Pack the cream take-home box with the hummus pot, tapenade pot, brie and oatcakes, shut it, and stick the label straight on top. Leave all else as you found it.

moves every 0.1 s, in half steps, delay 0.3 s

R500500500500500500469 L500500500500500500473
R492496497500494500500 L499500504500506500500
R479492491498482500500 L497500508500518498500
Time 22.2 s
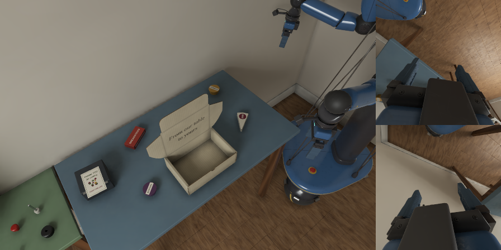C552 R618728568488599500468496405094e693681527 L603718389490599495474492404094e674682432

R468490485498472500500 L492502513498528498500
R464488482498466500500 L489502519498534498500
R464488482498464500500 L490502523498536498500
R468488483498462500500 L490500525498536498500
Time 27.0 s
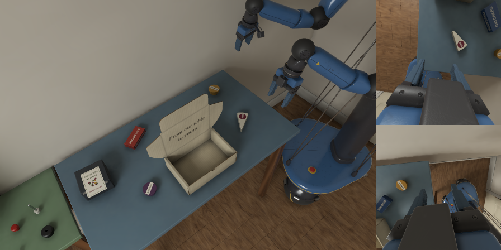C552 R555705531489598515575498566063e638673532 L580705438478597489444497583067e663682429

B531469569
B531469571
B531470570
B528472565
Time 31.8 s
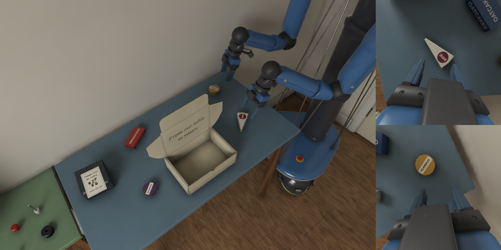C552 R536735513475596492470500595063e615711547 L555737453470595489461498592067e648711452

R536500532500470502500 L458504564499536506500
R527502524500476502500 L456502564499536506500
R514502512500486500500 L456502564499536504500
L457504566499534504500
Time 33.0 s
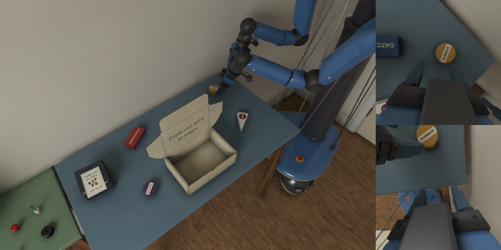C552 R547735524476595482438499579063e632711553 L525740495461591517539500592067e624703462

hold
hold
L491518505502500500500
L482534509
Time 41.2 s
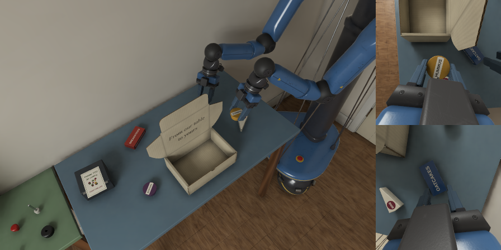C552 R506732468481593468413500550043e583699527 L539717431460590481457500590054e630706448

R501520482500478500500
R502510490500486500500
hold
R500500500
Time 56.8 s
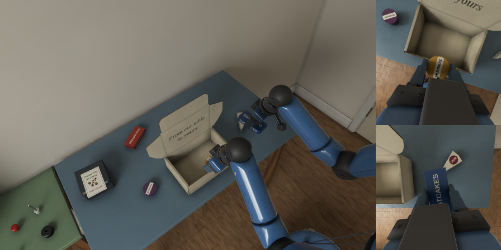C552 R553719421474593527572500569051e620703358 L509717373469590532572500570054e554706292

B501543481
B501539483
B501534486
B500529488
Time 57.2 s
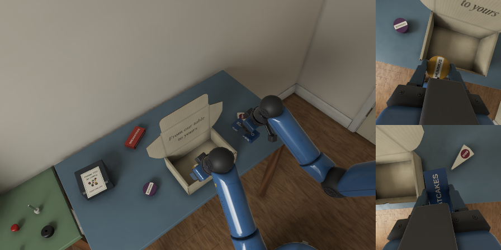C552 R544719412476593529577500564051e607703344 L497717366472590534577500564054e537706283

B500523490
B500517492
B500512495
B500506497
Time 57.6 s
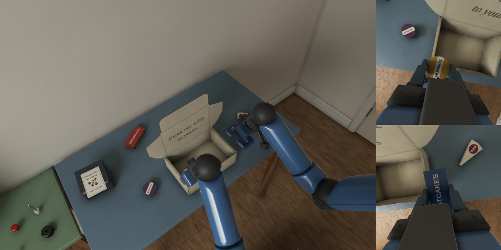C552 R538719405477593530580500560051e598703335 L489717362473590535579500561054e525706277

hold
hold
hold
hold
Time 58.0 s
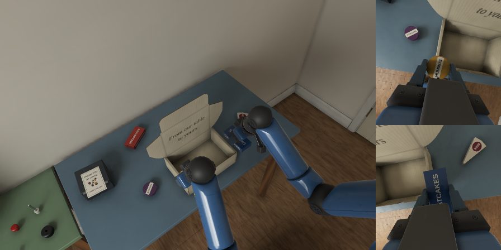C552 R536719403478593531581500559051e595703332 L486717361474590535580500559054e520706275

hold
R492486513 L511504518
R483472530 L526508540
R482470536 L539512563
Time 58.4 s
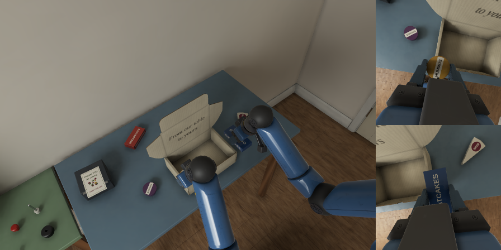C552 R537719404478593531581500559051e595703332 L486717361474590535580500559054e520706275

R485476530 L549516576
R491484517 L552516581
L549514574
L540510559502502498500
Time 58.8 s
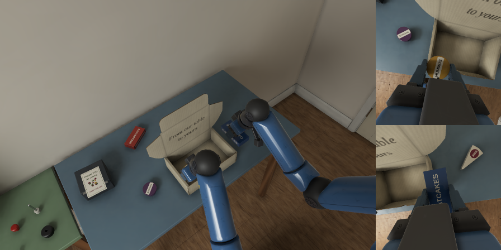C552 R533715408478593531581500559051e591700337 L491719369474590535580500559054e521704280

L528506541
L515502522
L505500507500500500500
hold
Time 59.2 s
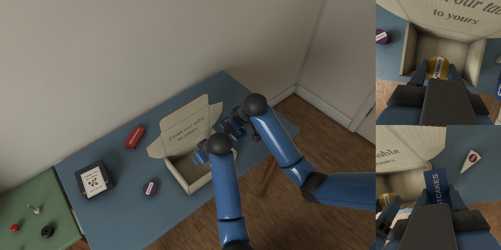C552 R532713411478593531581500559051e589698339 L501722386474590535581500559054e524699291

hold
hold
L500520498
L500544500
L500562500500502500500
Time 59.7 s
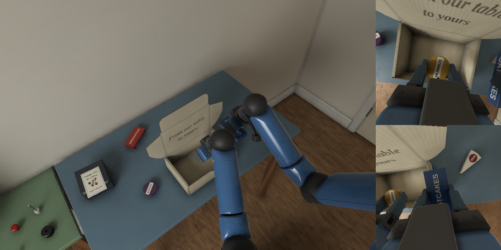C552 R532713411478593531581500559051e589698339 L503723389474590536581500559054e525697293

L500570498
L500572498
L500564500
L500548498
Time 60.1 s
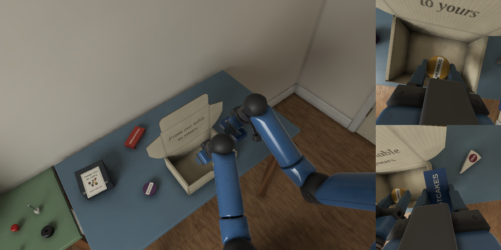C552 R532713411478593531581500559051e589698339 L503731389474590535581500558054e525699291

L500532498500500500510
L500514500500500500509
L500502500
hold
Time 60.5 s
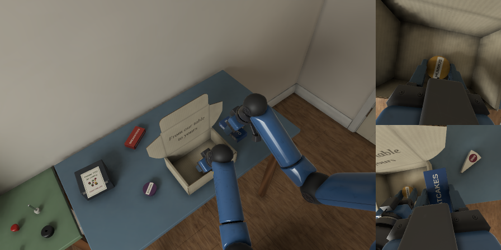C552 R532713411478593531581500559051e589698339 L503745388475590535581500558054e525700288

hold
hold
hold
hold
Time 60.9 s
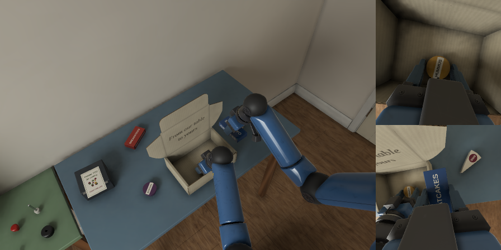C552 R532713411478593531581500559051e589698339 L503747388475590535581500558063e525700288

hold
hold
L502498500
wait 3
L500474500
L500446500
L500420500
R496500497 L498406498500500502504
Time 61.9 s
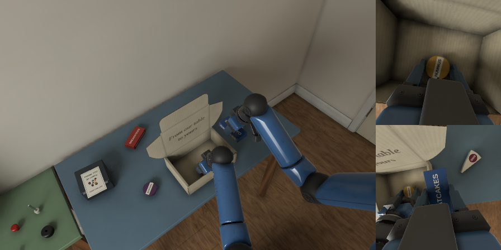C552 R532713411478593531581500559051e589698339 L503747389475590535581500558063e525700288

R479504489 L487408490
R459508478 L471426479
R434512468 L443456463498500498500
R417516459 L421486447496500497500
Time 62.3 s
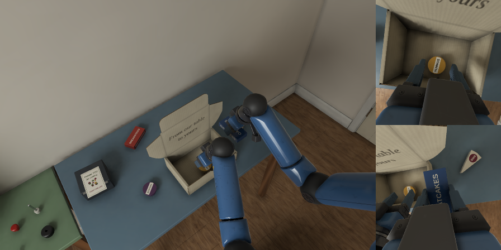C552 R532713410478593531581500559051e589698339 L503731388474590536581500558063e525699291

R410516454 L410498442496500497500
R412516454 L409500446496498497500
R412516454 L408506452494496497500
R412518454 L405514459494496497500
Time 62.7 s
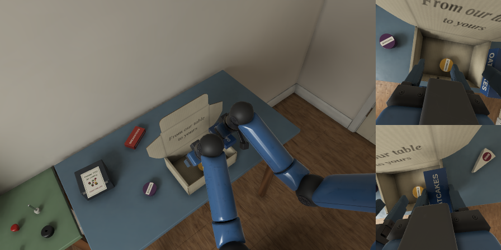C552 R519716404478593531581500559051e584697337 L492720381475590535581500558067e520700289

R414518456 L406526467494492499500
R417516459 L407538472496488499500
R434512466 L419554473500488500500
R455508475 L431564475502488500500
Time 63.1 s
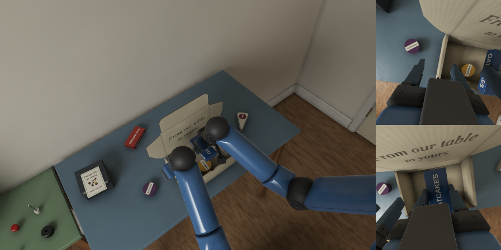C552 R499720393478593531581500559051e574693333 L471722369477592531580500560067e513701284

R478502486 L452560483500490500500
L471544490500494500500
R502500500 L486522496
L496506499500498502500
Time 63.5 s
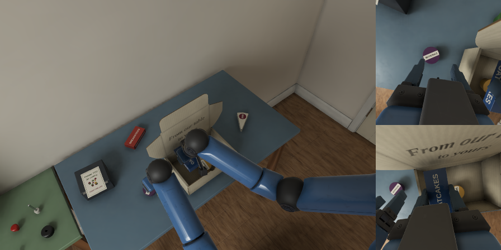C552 R485723385478593531581500559051e566689331 L453733363475593528575500566067e507701281

hold
hold
R500520500498502500500
R502542500
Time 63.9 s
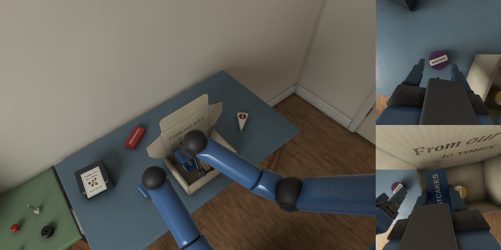C552 R484723385478593531581500559051e566688331 L449740362474593527573500569067e506701280

R502560500
R500570500
R500570500
R500564498
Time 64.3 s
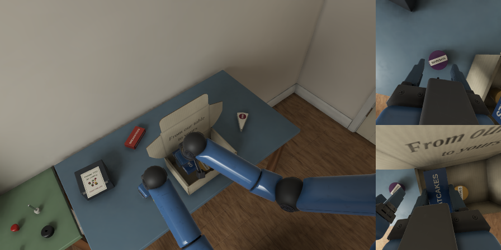C552 R484728385478593530581500558051e566689331 L449740362474593527572501569067e506701280

R500548498
R500532498500500500510
R502514500500500500507
hold
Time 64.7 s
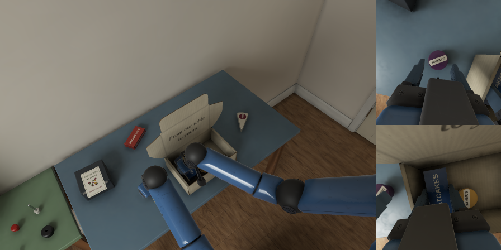C552 R484743385478593530581500558051e568690330 L449740362474593527572501569067e506701280

hold
R500500498
hold
hold
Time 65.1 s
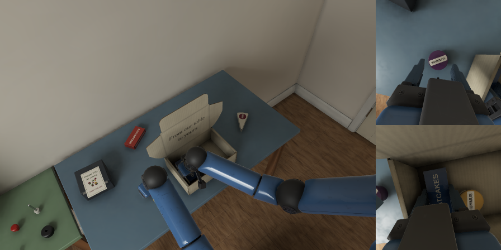C552 R484748385478593530581500558052e568690330 L449740362474593527572501569067e506701280

hold
R500474500
R500446500 L500500500500500498500
R500420502
R502406502 L500498498
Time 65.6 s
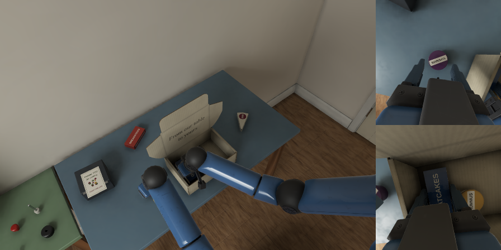C552 R484748385478593530581500558058e568690330 L449740362474593527572501569067e506701280

R510408512502500500500
R525422524502502500500
R550454546500508500500
R569484563500512500500
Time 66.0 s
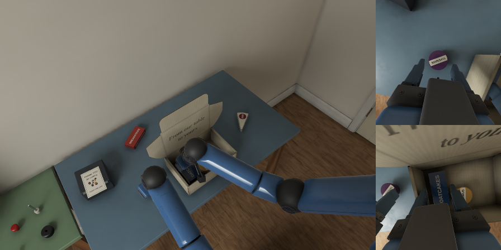C552 R484732385478593530581500558058e567689330 L449740362474593527572500569067e506701280

R580500569502518502500
R585500566502522502500
R588500560500526500500
R590504558500530500500
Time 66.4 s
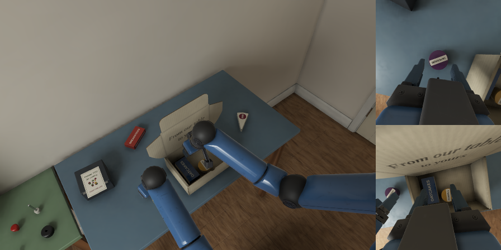C552 R494721394479593532584500554058e570690334 L449739361474593527573500569067e506701280

R590510560500530500500
R587514564500530500500
R583520565500532500500
R579524567500532500500
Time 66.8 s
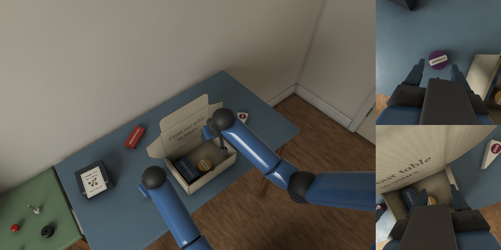C552 R513721409485592536593501537058e579694338 L449739362474593527573500569067e506701280

R574528570500532498500
R568534571500532498500
R564542571498532498500
R556546567498530498500
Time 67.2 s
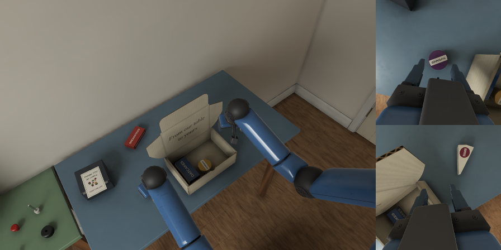C552 R531726424493592538599502514058e585694343 L449739362474593527573500569067e506701280

R543542551500524500500
R527534533500516500500
R512518516500508498500
hold
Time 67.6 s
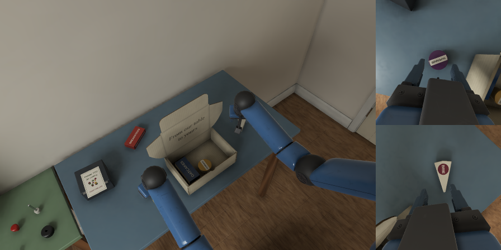C552 R545735440504593537599500490058e587690352 L449739362474593527573500569067e506701280

R498498498502500500500
hold
hold
hold
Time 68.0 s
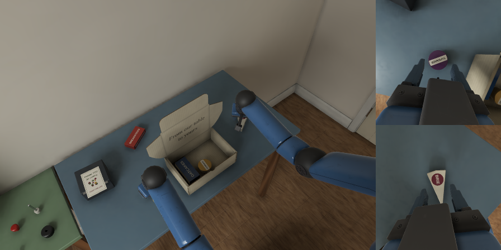C552 R549740445507593536598499482058e587687355 L449740362474593527572500569067e506701280

hold
L495518505
L488536510500502500500
L488540512
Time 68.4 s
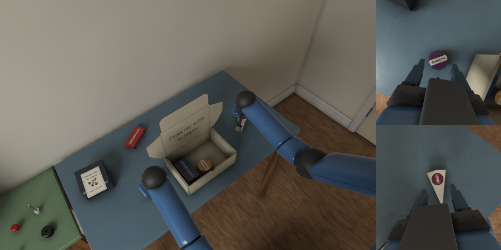C552 R549740444507593537598500482058e587688355 L449740362474593527573500569067e506701280

L490534511
L495520507
hold
hold
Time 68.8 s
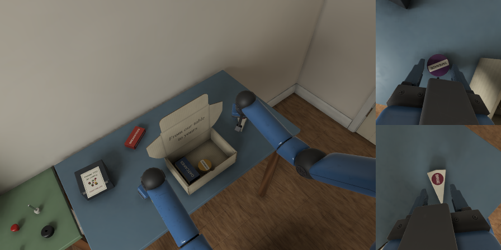C552 R548739444507593537598500482058e587688355 L447747364475593527573500568067e505701281

hold
L500498498500500500496
hold
L500500500
